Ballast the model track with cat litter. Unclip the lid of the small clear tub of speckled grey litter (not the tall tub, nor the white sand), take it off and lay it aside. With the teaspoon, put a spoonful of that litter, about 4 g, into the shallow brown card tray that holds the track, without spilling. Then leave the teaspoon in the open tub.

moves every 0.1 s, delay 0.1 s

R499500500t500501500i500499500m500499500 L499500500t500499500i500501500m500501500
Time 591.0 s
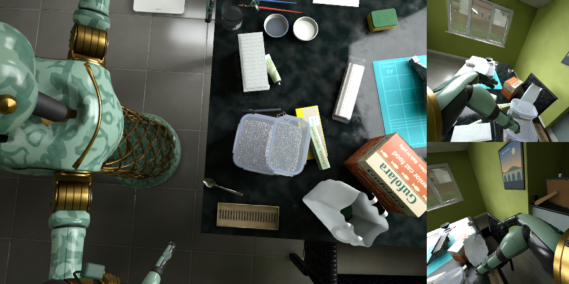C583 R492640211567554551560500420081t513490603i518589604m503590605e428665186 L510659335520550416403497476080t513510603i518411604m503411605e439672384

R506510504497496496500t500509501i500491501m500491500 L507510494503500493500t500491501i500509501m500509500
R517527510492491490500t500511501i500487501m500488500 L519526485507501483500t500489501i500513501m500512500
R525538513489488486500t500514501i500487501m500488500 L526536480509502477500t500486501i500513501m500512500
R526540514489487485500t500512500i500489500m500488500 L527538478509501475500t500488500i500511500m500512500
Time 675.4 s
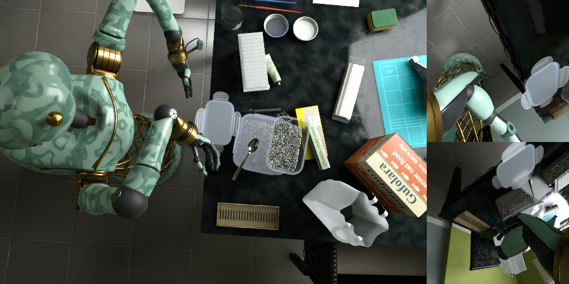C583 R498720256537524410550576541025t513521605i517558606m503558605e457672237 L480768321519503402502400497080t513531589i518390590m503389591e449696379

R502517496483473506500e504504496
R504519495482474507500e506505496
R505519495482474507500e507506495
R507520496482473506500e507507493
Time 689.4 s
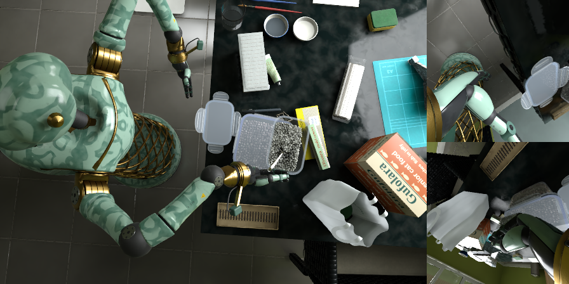C583 R546709251600494500506599515000t511538603i519540605m503544605e459679217 L480768321519503402502400497080t513531589i518390590m503389591e449696379

hold
hold
hold
hold
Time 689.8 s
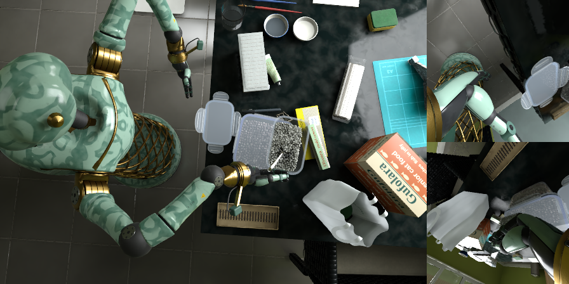C583 R546709251600494500506599515000t510537602i519540605m503544605e459679217 L480768321519503402502400497080t513531589i518390590m503389591e449696379

hold
hold
hold
hold
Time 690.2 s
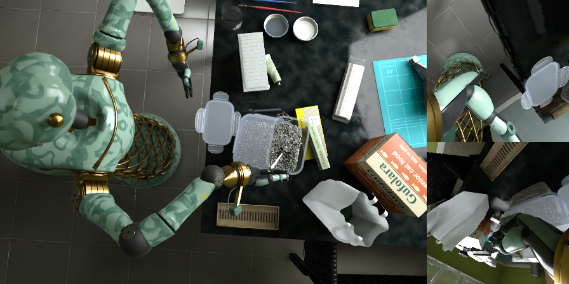C583 R546709251600494500506599515000t510537602i519540605m503543605e459679217 L480768321519503402502400497080t513531589i518390590m503389591e449696379

Ri500501500
hold
hold
hold
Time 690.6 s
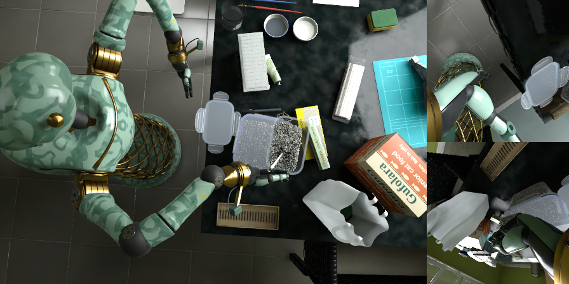C583 R546709251600494500506599515000t510537602i519539604m503543605e459679217 L480768321519503402502400497080t513531589i518390590m503389591e449696379

hold
Ri501502501
hold
Rt500500499
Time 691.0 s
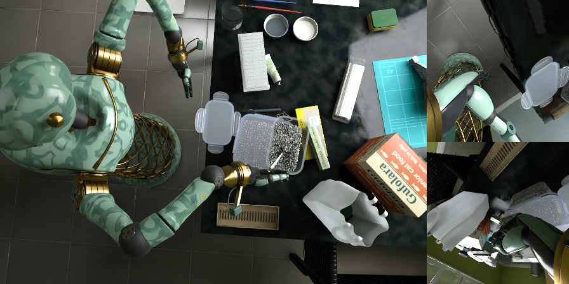C583 R546709251600494500506599515000t510537602i519539605m503543605e459679217 L480768321519503402502400497080t513531589i518390590m503389591e449696379

hold
hold
Rt500500501m500498500
Ri500499500
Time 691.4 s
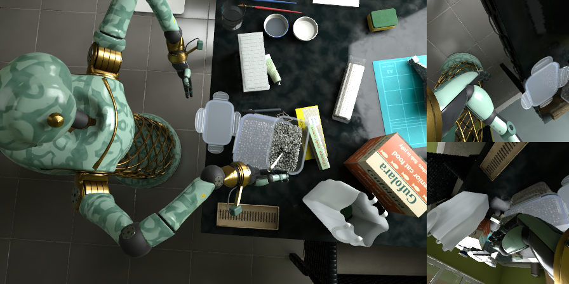C583 R546709251600494500506599515000t510537601i520541605m503543605e459679217 L480768321519503402502400497080t513531589i518390590m503389591e449696379

hold
Rt499501500
Ri499499500
hold
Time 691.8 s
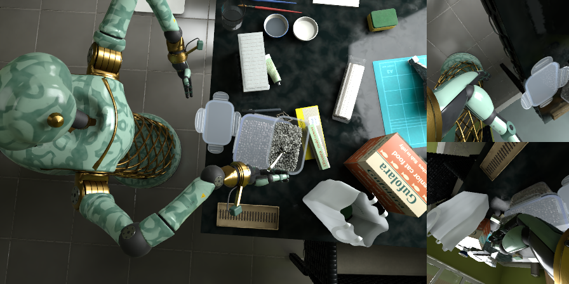C583 R546709251600494500506599515000t510537603i520541605m503543606e459679217 L480768321519503402502400497080t513531589i518390590m503389591e449696379

hold
hold
hold
hold
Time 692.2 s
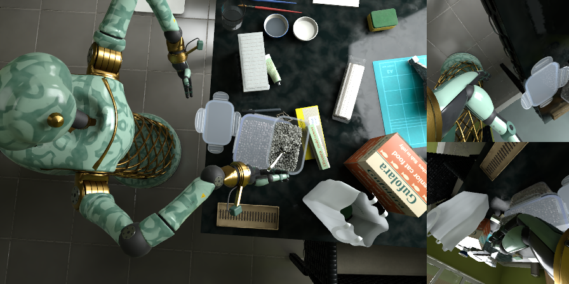C583 R546709251600494500506599515000t510537603i519540605m503543606e459679217 L480768321519503402502400497080t513531589i518390590m503389591e449696379

hold
hold
hold
hold
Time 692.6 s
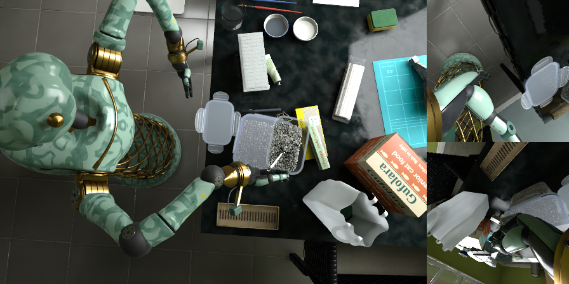C583 R546709251600494500506599515000t510537603i519540605m503543606e459679217 L480768321519503402502400497080t513531589i518390590m503389591e449696379

hold
hold
hold
hold
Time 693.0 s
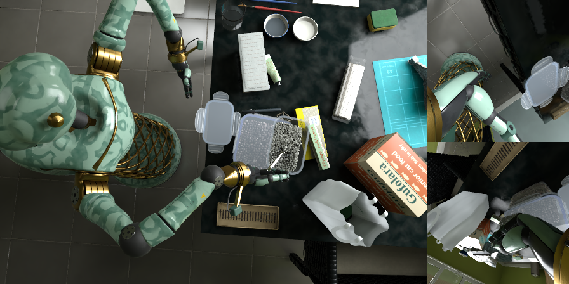C583 R546709251600494500506599515000t510537603i519540605m503543606e459679217 L480768321519503402502400497080t513531589i518390590m503389591e449696379

hold
hold
hold
hold
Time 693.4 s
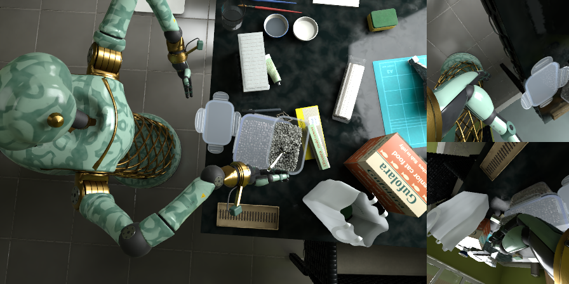C583 R546709251600494500506599515000t510537603i519540605m503543606e459679217 L480768321519503402502400497080t513531589i518390590m503389591e449696379

hold
hold
hold
hold
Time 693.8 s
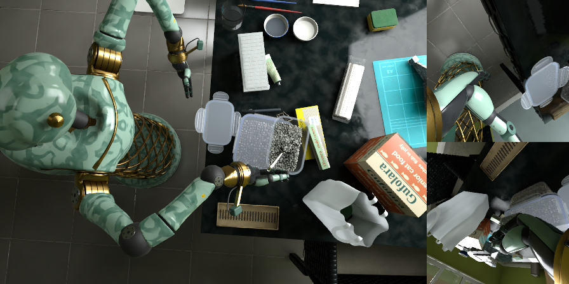C583 R546709251600494500506599515000t510537603i519540605m503543606e459679217 L480768321519503402502400497080t513531589i518390590m503389591e449696379

hold
hold
hold
hold
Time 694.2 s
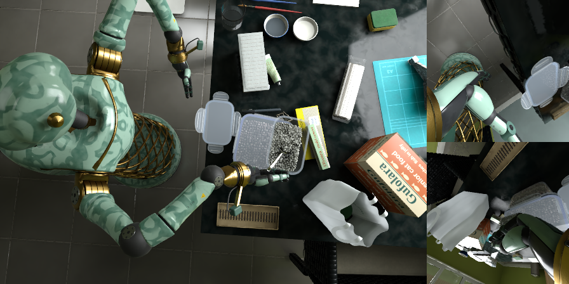C583 R546709251600494500506599515000t510537603i519540605m503543606e459679217 L480768321519503402502400497080t513531589i518390590m503389591e449696379

hold
hold
Ri499499500
hold
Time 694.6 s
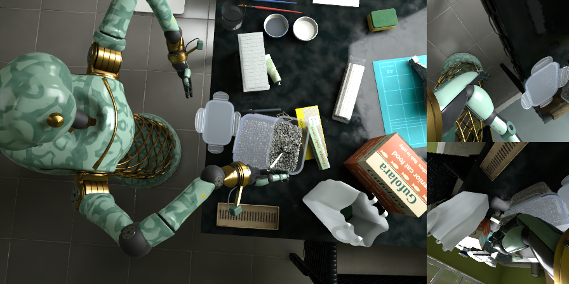C583 R546709251600494500506599515000t510537603i519540605m503543606e459679217 L480768321519503402502400497080t513531589i518390590m503389591e449696379

hold
hold
hold
hold
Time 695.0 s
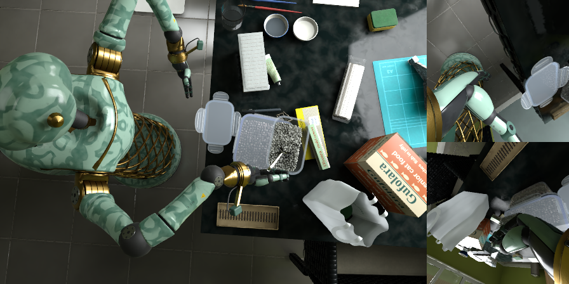C583 R546709251600494500506599515000t510537603i518540605m503543606e459679217 L480768321519503402502400497080t513531589i518390590m503389591e449696379

hold
hold
hold
hold
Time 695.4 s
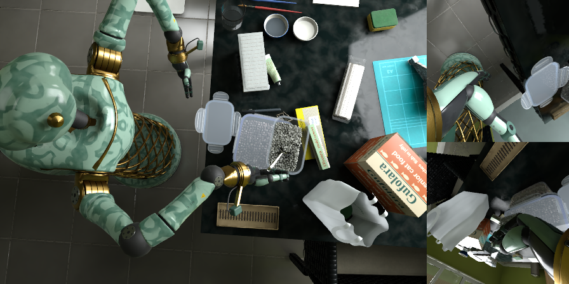C583 R546709251600494500506599515000t510537603i518540605m503543606e459679217 L480768321519503402502400497080t513531589i518390590m503389591e449696379

hold
hold
hold
hold
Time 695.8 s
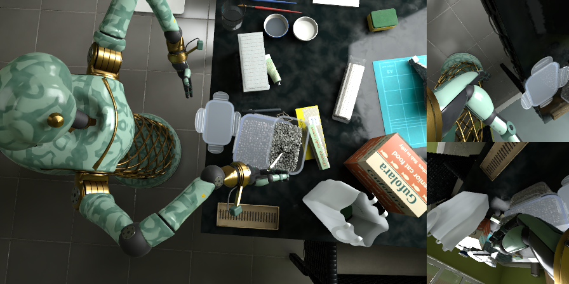C583 R546709251600494500506599515000t510537603i518540605m503543606e459679217 L480768321519503402502400497080t513531589i518390590m503389591e449696379

hold
hold
hold
hold
